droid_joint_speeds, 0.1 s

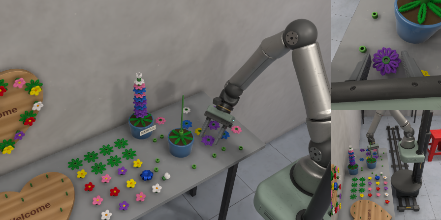R joints 6 32 13 124 51 50 35, 403 187 40, -23 67 -71, 95 32 0, 57. Torso joints 400. Camera -311 879 1050, 62 -42 -66, -55 -83 1

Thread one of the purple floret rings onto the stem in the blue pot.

[-0.06, -0.50, -0.02, -0.11, -0.17, 0.43, 0.52, 0.54, -0.001]
